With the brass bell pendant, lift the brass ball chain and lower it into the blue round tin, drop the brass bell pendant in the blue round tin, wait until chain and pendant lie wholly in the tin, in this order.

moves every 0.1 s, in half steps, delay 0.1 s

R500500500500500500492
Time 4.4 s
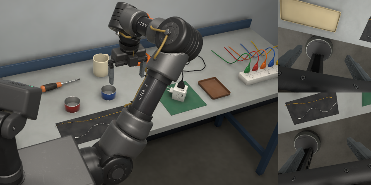C539 R506709520500600500589500545110e538629464 L397723476500600500590500545110e357640428

R502504498504500503500
R507512495507498505484e542522494
R516524493515496509500
R522536492522496515490
R526548491527494518500
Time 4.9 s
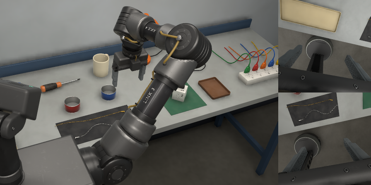C539 R508712520496600507589501546088e545633463 L397723476500600500589500545110e357640428

R524556493531492520492
R523562496530490522500
R520566500530488522492
R517570507529486520500
R509572514527484518500e568622475
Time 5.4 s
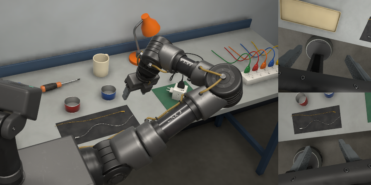C539 R514727519476592531584504554070e573657455 L397723476500600500589500545110e357640428

R504576521525480515492e542584472
R500584533522476515500e526558481
R495592546518472512492
R492590562511466506500
R488584571504464499492
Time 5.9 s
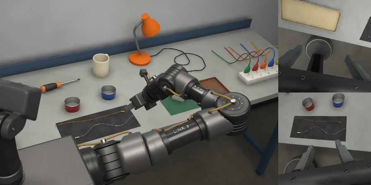C539 R514748527457581540571503571054e584680452 L397723476500600500589500545110e357640428

R485576575500464492500
R483564572496464487492
R484554568493466484500e428640606
R481548562491466484492e411598607
R480540557492468480500e407546600
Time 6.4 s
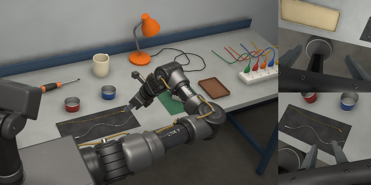C539 R510765545453585523545500589032e574710473 L398723476500600500590500545110e357640428

R481540553492468478492e411502588
R485540556495470476500e412472584
R489540555495472476500e407464577
R491544553496474477500e402470572
R493546545496478479500e405472558
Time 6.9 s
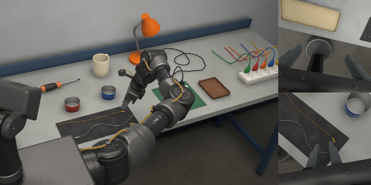C539 R506775559465593507518500598022e551711496 L397723476500600500589500545110e357640428

R495548536497484483500e420482541
R497542526500492488500e443498527
R499536514501496494500e466506516
R501526506e482506509
R502516502e493504503
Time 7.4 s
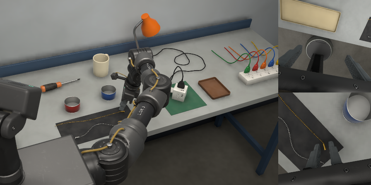C539 R504786566474597502507500600022e533708506 L397723476500600500590500545110e357640428

Re500502502
R500500500
hold
hold
hold
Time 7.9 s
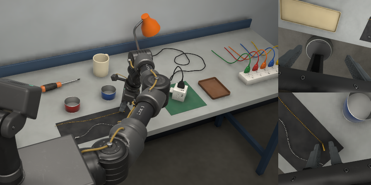C539 R504787566474597502508500600022e532709506 L397723476500600500589500545110e357639428

hold
R503502496500500498500
R505504493498500498500
R506506491e509498496
R503506495e507496497
R501508496e506496499
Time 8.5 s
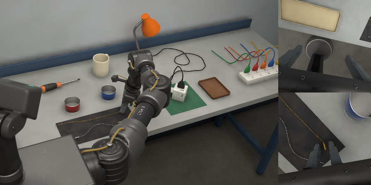C539 R505788565475597502508500600022e533709506 L397723476500600500589500545110e357640428

R498508500
R500510500
R500510500
R500510500
R500508500
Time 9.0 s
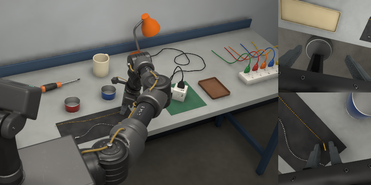C539 R505790565475597502508500600022e534709506 L397723476500600500589500545110e357640428

R500500500
hold
hold
hold
hold
hold
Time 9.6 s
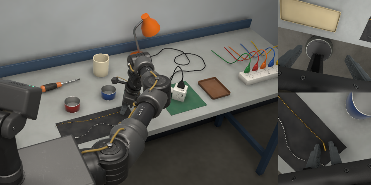C539 R505790565475597502508500600022e534709506 L397723476500600500589500545110e357640428

R500500500500500500478
hold
hold
hold
hold
hold
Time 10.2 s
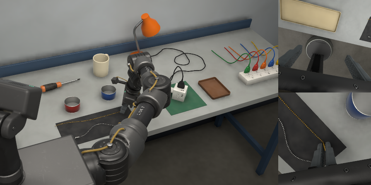C539 R505790565475597502508500600007e534709506 L397723476500600500589500545110e357640428

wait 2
R496488497500502500500
R493476495500506502500
R487460493499508504500e522474492
R482446488499512504500e527462489 Le500500500
R477430483499514506500e533448486
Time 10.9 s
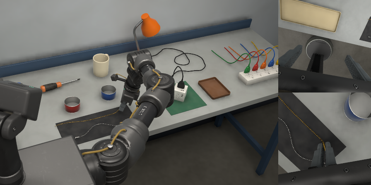C539 R503785564474596502512501599007e536707505 L397723476500600500589500545110e357640428

R473416482501514506500e534448484
R477406483499516506500e528440483
R482394488498516508500e520430484
R489388494498516508500e514424482
R496382497499516506500e510426482
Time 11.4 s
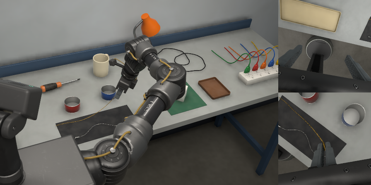C539 R498762561469595506525502597007e544692501 L397723476500600500589500545110e357640428

R502384500501516506500e504424482
R502386502501516506500e500426480
R503390505501516506500e496432481
R503394505501516506500e491438484
R503404507501514506500e489444484
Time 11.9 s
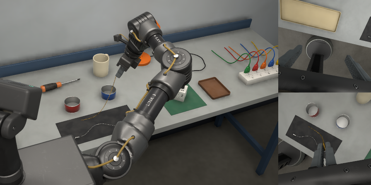C539 R498733561465593512539503592007e545674496 L397723476500600500589500545110e357640428

R502412511501516506500e484450489
R501424516501516506500e480454490
R498436522503516505500e477460493
R493448527503516505500
R490456531503516505500
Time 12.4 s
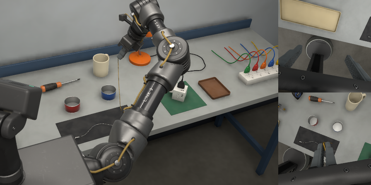C539 R499714565462591518551504586007e541661493 L397723476500600500589500545110e357640428

R484468538503516507500
R480476541503516507500
R471480543503516505500
R466478546503516505500
R464478548505516505500
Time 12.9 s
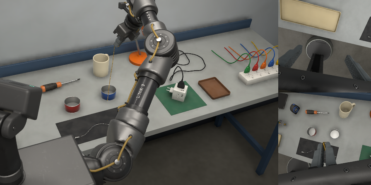C539 R494706574461588525562506578007e531658496 L397723476500600500589500545110e357640428

R465478550505516505500
R474482548505516505500
R485486546503516505500
R496490540504514503500
R501494535504510503500
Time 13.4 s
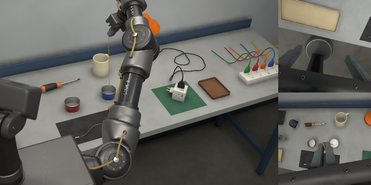C539 R487702586461586533572506569007e515658501 L397723476500600500589500545110e357640428

R503498525504508503500
R503500517
R502500509
hold
R500498500500502500500
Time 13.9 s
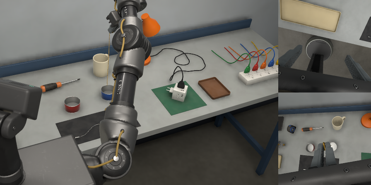C539 R488702591461585536575506566007e508660503 L397723476500600500589500545110e357640428

hold
hold
hold
R500500500
hold
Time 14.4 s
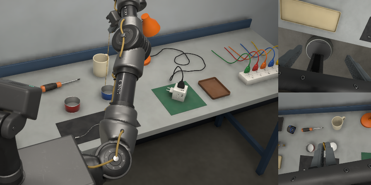C539 R488702591461585537575506565007e508660503 L397723476500600500589500545110e357640428

hold
hold
hold
hold
hold
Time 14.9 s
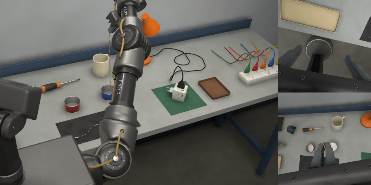C539 R488702591461585537575506565007e508660503 L397723476500600500589500545110e357640428

hold
hold
hold
hold
hold
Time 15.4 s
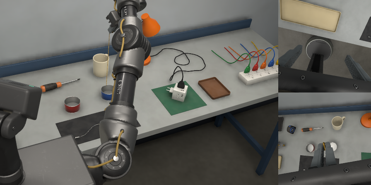C539 R488702591461585537575506565007e508660503 L397723476500600500589500545110e357640428

hold
hold
hold
hold
hold
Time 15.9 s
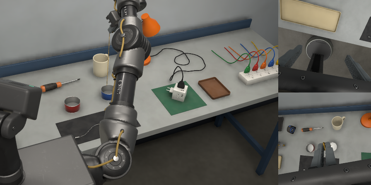C539 R488702591461585537575506565007e508660503 L397723476500600500589500545110e357640428

hold
hold
hold
hold
hold
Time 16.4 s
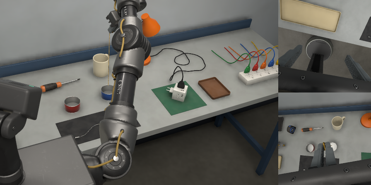C539 R488702591461585537575506565007e508660503 L397723476500600500589500545110e357640428

R500512500497500495500
R502528500495500493500
R500548502494502491500
R499566504494502491500
R500588502492502490500
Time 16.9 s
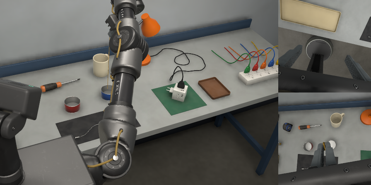C539 R488708592466588534576505565007e506662504 L397723476500600500589500545110e357640428

R502600502493502493500e520542514
R502606502495502495500e540546512
R500606502
R500604502
R500606500
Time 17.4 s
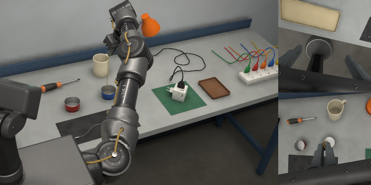C539 R488734592471591530577504564007e512673508 L397723476500600500589500545110e357640428

R500606502
R498606502
R498606502
R498604500
R498596500
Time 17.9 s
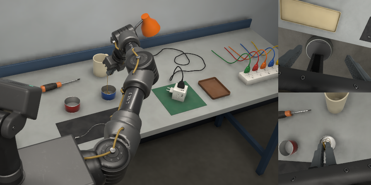C539 R488761593471591530577504563007e519689510 L397723476500600500589500545110e357640428

R500586502502502500500
R500572502
R500560500
R500544500500500500500e494520501
R500530500
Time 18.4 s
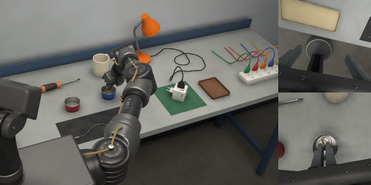C539 R487780593471590531578504563007e519702511 L397723476500600500589500545110e357640428

R500514500
hold
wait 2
R498500500
hold
R496500499
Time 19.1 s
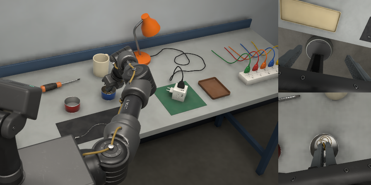C539 R487783593471590531578504563007e518703511 L397723476500600500589500545110e357640428

hold
hold
hold
R500498500500500500514
R500498500500500500511
hold
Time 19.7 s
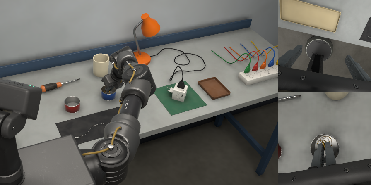C539 R487783593471590531578504563008e518703511 L397723476500600500589500545110e357640428

hold
R500492498
R503478496
R506458491
R507438483
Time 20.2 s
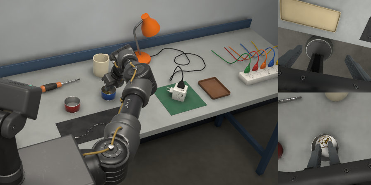C539 R487780593471590531578504563018e519702511 L397723476500600500589500545110e357640428

R513420474500500500540
R518410461500500500540
R521412455498500500540
R524424454498500500540
R518442461498500500540
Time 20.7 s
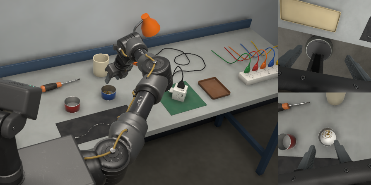C539 R491760585471590531578503563055e532690506 L397723476500600500589500545110e357640428

R514462470500500500540
R507478483500500500534
R504490493
hold
hold
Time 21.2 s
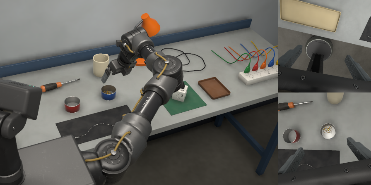C539 R494753579471590531578503563110e540686502 L397723476500600500589500545110e357640428

hold
hold
R502500498
hold
hold
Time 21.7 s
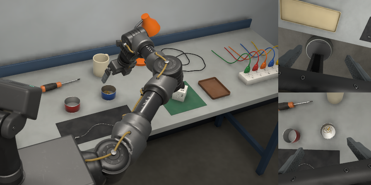C539 R494753579471590531578503563110e540686502 L397723476500600500589500545110e357640428

hold
hold
hold
hold
hold
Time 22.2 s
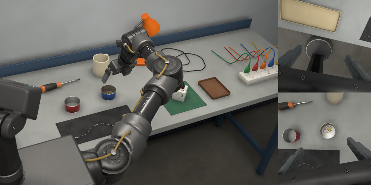C539 R494753579471590531578503563110e540686502 L397723476500600500589500545110e357640428

hold
hold
hold
hold
hold
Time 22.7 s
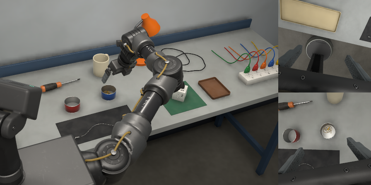C539 R494753579471590531578503563110e540686502 L397723476500600500589500545110e357640428

hold
hold
hold
hold
hold
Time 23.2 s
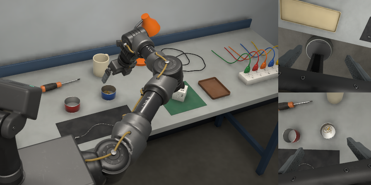C539 R494753579471590531578503563110e540686502 L397723476500600500589500545110e357640428

done
